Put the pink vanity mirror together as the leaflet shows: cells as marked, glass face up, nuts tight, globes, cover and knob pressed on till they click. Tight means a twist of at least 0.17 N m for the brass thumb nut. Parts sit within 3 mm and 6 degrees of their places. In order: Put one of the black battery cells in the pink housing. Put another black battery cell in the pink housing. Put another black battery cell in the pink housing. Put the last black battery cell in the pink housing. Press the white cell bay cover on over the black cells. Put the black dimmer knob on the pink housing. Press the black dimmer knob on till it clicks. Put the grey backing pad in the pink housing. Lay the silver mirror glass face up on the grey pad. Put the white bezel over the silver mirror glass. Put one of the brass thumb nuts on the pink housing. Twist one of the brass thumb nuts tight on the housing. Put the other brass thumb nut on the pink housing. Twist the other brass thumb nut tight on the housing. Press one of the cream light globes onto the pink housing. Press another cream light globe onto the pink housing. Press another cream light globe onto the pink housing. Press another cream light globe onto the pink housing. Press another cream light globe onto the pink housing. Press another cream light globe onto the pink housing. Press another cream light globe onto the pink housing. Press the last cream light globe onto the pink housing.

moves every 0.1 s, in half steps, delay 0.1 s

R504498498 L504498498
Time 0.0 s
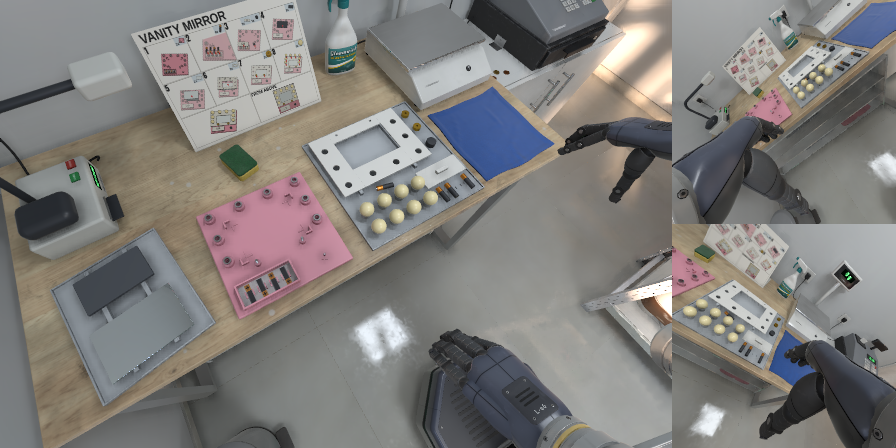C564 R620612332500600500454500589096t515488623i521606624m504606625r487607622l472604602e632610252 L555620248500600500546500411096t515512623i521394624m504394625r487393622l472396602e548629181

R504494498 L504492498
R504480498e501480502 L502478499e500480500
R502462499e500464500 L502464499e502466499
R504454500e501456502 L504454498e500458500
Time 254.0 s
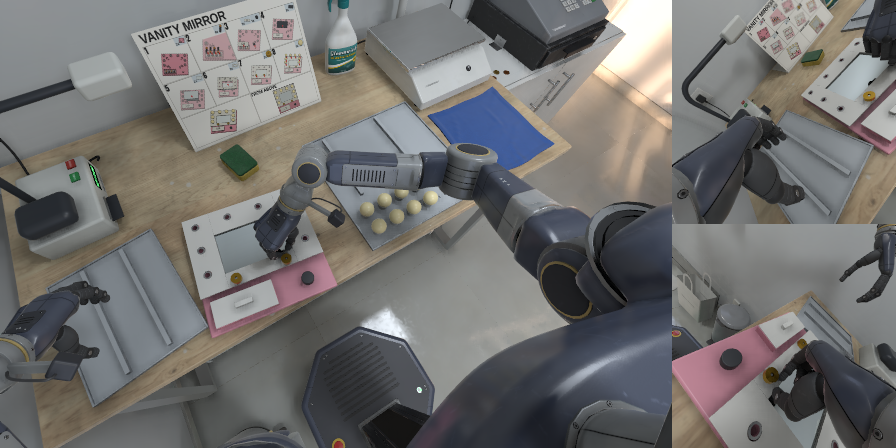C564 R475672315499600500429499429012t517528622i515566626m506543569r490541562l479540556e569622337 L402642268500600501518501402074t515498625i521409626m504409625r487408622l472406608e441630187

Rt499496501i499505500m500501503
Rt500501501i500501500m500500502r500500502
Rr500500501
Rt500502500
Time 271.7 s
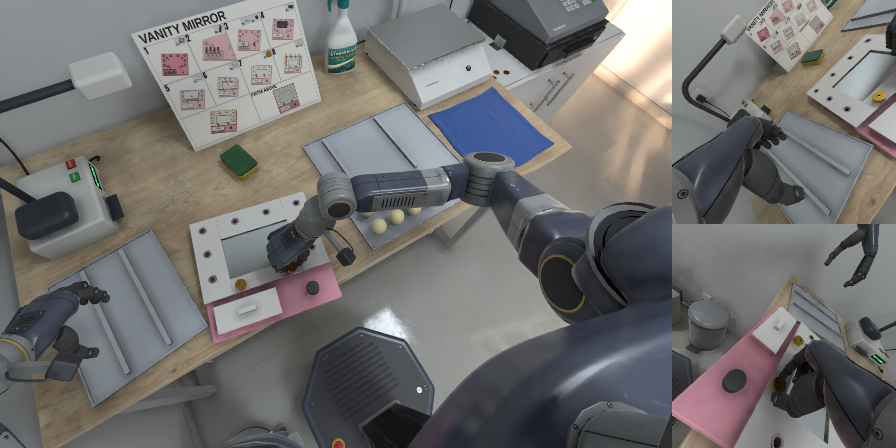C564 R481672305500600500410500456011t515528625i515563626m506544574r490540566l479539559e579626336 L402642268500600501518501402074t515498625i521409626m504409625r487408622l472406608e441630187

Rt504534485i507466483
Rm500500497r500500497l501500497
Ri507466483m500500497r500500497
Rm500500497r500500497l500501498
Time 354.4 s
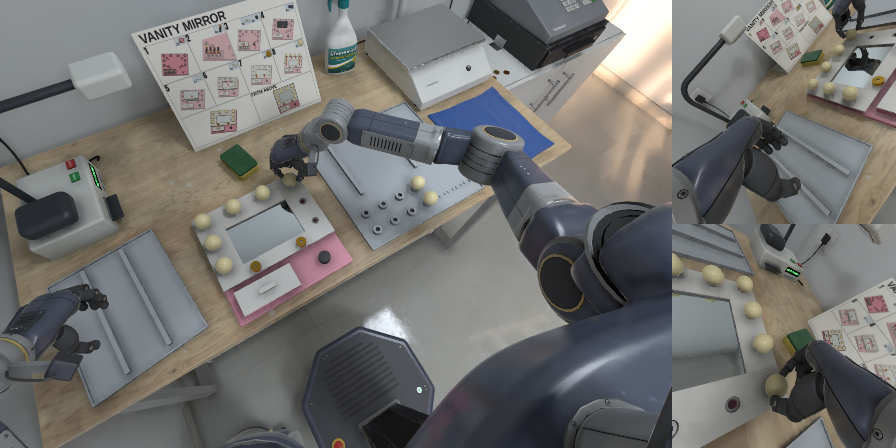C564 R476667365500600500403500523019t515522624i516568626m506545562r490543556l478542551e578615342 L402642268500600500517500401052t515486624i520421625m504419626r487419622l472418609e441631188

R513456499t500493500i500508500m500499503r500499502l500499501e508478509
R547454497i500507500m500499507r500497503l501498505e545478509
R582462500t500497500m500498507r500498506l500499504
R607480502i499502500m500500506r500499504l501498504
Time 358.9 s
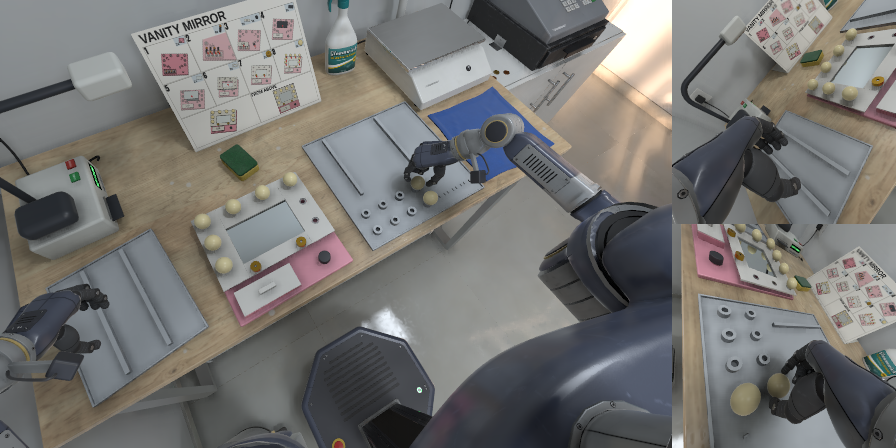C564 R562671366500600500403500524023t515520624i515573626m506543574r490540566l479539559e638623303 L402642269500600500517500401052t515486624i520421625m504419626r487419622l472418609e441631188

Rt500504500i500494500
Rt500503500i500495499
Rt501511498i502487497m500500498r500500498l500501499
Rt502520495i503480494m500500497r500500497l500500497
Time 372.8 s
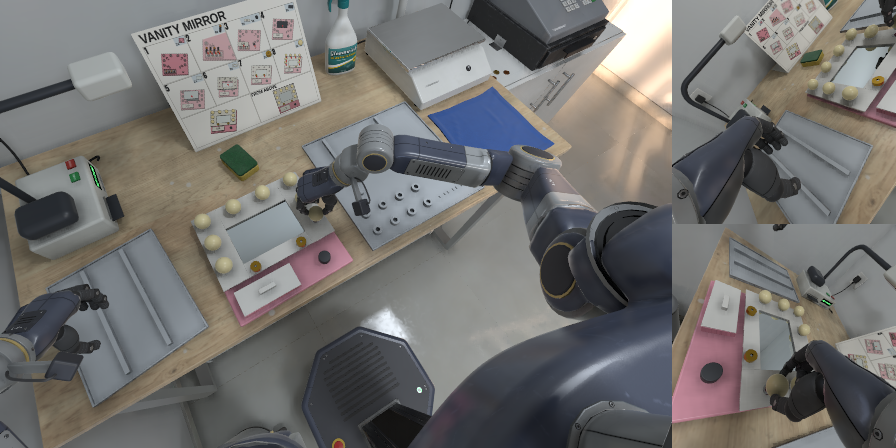C564 R494663337499600500400499497017t515524624i516567626m507545563r490543556l478542551e597621336 L402642268500600500517500401052t515486624i520421625m504419626r487419622l472418609e441631188

R498516501
R500518500t503522494
R502516499
R502512499
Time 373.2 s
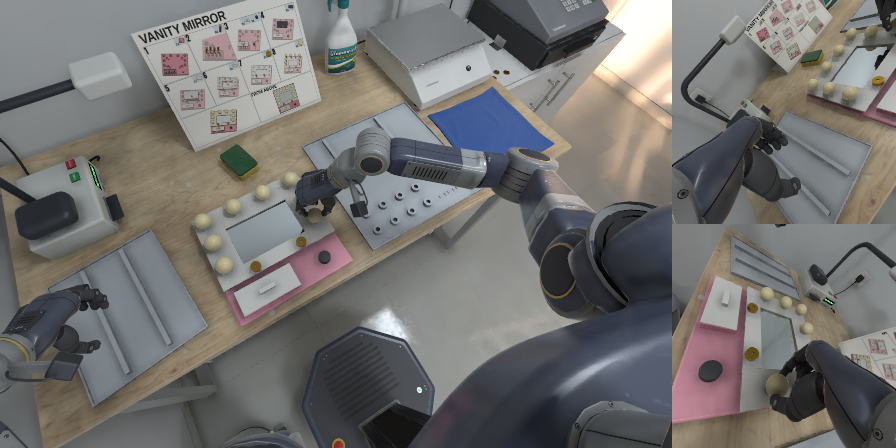C564 R493667337500600500400500496017t516524624i516567626m507545563r490543556l478542551e596623336 L402643268500600500517500401052t515486624i520421625m504419626r487419622l472418609e441631188

R502510499
R504512498
R504518498
R504522498
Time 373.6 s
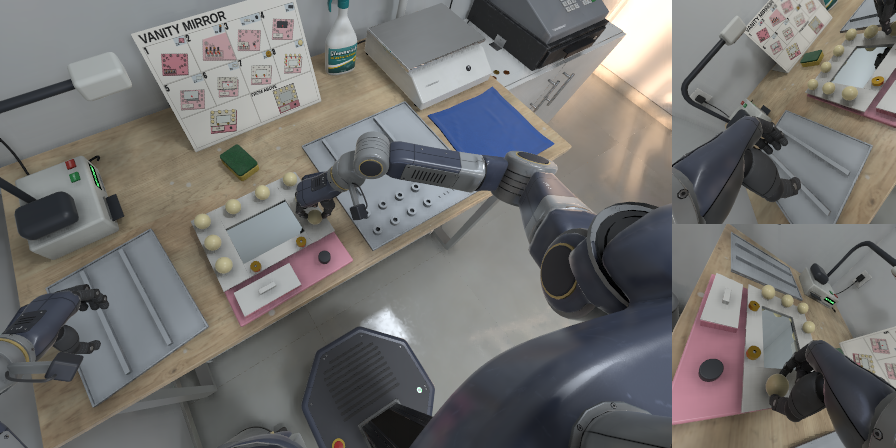C564 R493668337499600500400499496017t516523624i516567626m507545563r490543556l478542551e597624335 L402642268500600501517500401052t515486624i520421625m504419626r487419622l472418609e441631188

R504524498
R504524498t501523493
R504524498
hold
R504516500e501498502
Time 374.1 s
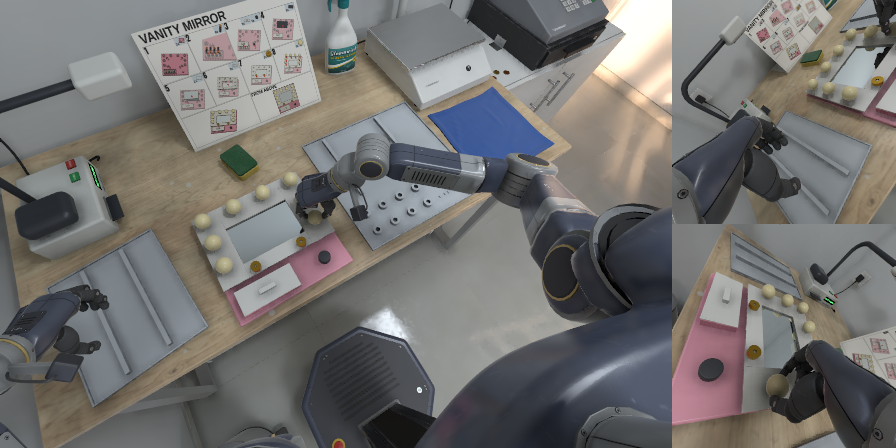C564 R493669337499600501400499496018t516522624i516566625m507545563r490543556l478542551e596624335 L402642268500600501517501401052t515486624i520421625m504419626r487419622l472418609e441631188

R504506500
R504500498
R504496498
R504496498
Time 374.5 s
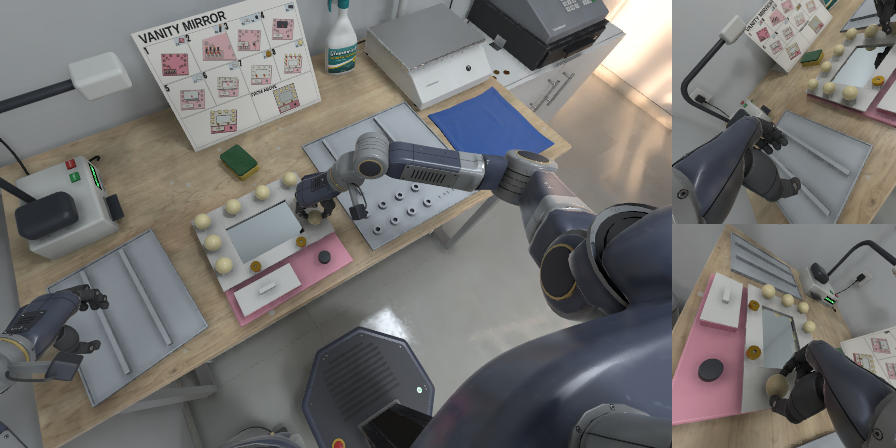C564 R493668337500600500400500496018t516522624i516566625m507545563r490543556l478542551e596623336 L402643269500600500517500401052t515486624i520421625m504419626r487419622l472418609e441631188

R504496498
hold
hold
R504494498t501518496i502483495
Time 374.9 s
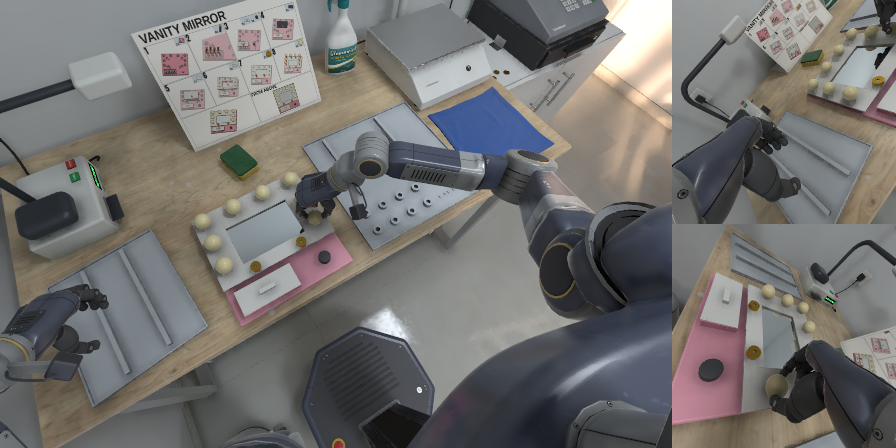C564 R493668337500600500400500496017t516523624i516566625m507545563r490543556l478542551e597623335 L402642268500600500517500401052t515486624i520421625m504419626r487419622l472418609e441631188

Rt500506499i500494499
R504492498t500499500i500501500
R504490498t500497500i500502500
R507476497t500496500i500503500
R518462492t500495500i500504500
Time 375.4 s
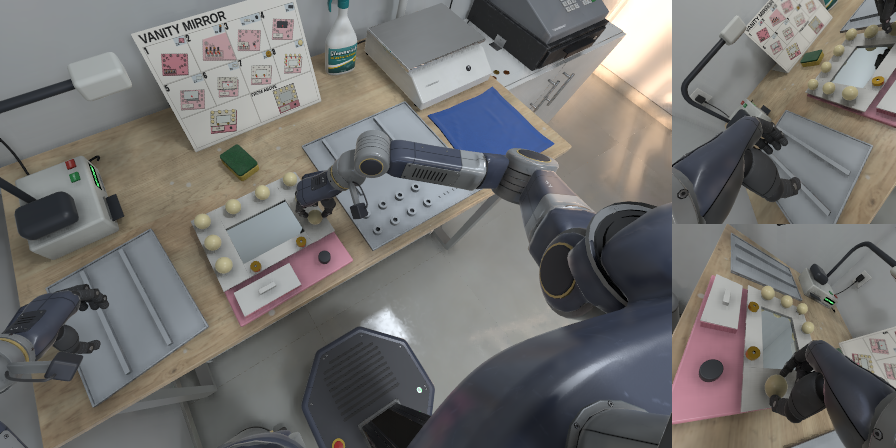C564 R493667337499600500400499496019t516522624i516568626m507545563r490543556l478542551e597623336 L402642268500600500517500401052t515486624i520421625m504419626r487419622l472418609e441631188

R544452481t500494500i500509500m500499505r500498504l500498504
R571448468t500496500m500500506r500499504l500499503e559484490
R586448461m499500506r500498507l501498506e573484482
R591452459m499500506e577488472
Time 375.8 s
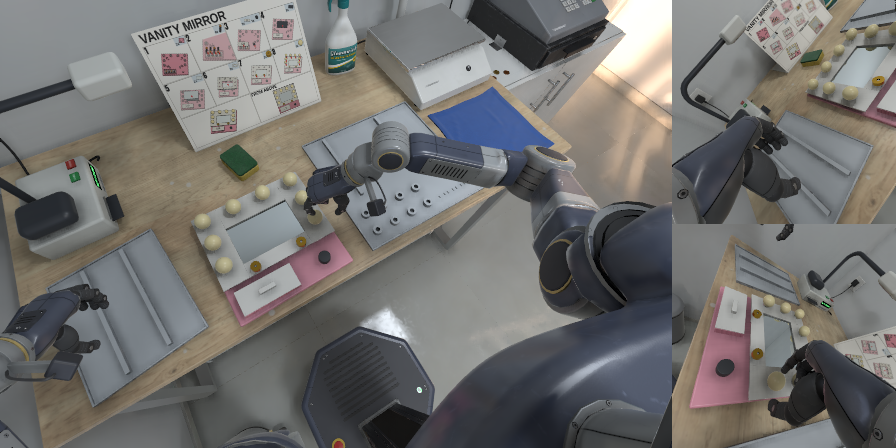C564 R502657333499600501400499496029t515516624i516576626m507544567r490541559l478540554e605620335 L402643269500600500517500401052t515486624i520421625m504419626r487419622l472418609e441631188

R591454459m500499505r500500504l500500503e576488463
R588454461i499500500r500500502l500500502e572486460
R576460465r500500502e562486461
R564468471e550486465
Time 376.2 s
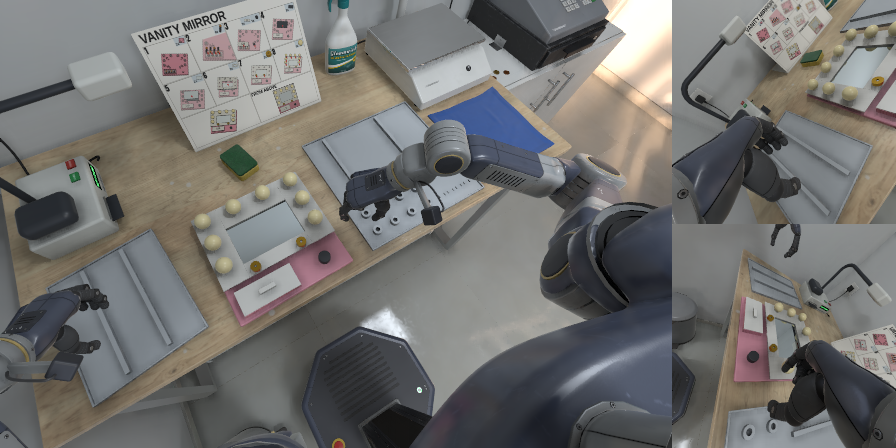C564 R521646324499600501400499496030t515515624i515578626m506543574r490541564l478539558e622617327 L402642268500600500517500401052t515486624i520421625m504419626r487419622l472418609e441631188

R547476478r500500501
R530484485
R517492493l500500501
hold
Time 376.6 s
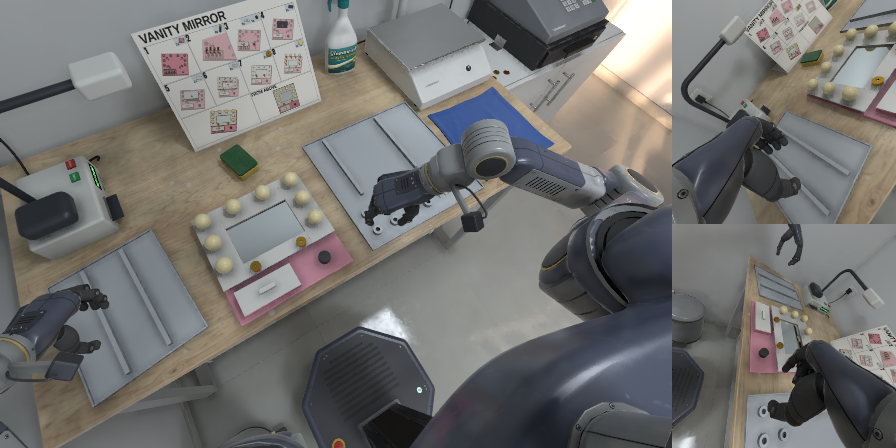C564 R532641319499600501400499496030t515515624i515578626m507543574r490540566l478539559e631615320 L402642268500600500517500401052t515486624i520421625m504419626r487419622l472418609e441631188

hold
hold
hold
hold
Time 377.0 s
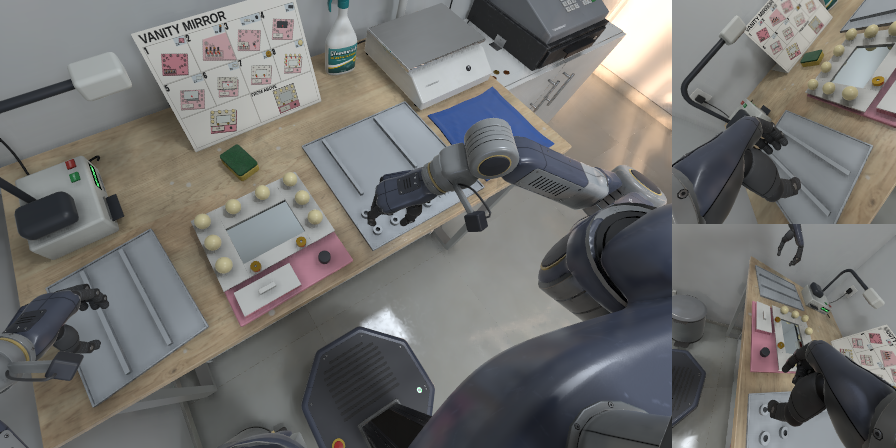C564 R532641319500600500400500496030t515515624i515578626m507543574r490540566l478539560e631615320 L402642269500600500517500401052t515486624i520421625m504419626r487419622l472418609e441631188

hold
hold
hold
hold
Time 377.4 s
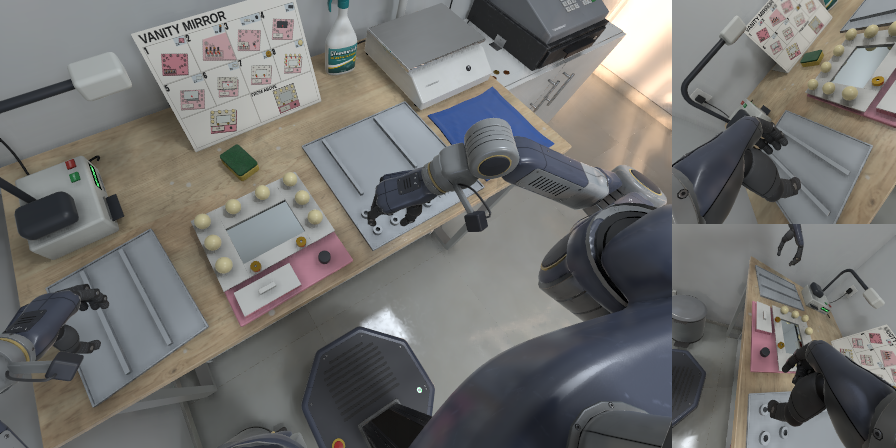C564 R532641319500600500400500496030t515515624i515578626m507543574r490540566l478539560e631615320 L402642268500600500517500401052t515486624i520421625m504419626r487419622l472418609e441631188

hold
hold
hold
hold
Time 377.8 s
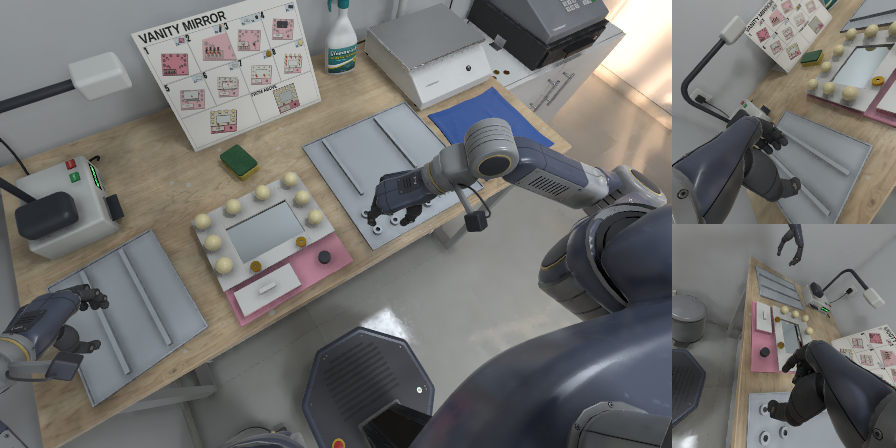C564 R532641319500600500400500496030t515515624i515578626m507543574r490540566l478539560e631615320 L402642268500600500517500401052t515486624i520421625m504419626r487419622l472418609e441631188

done
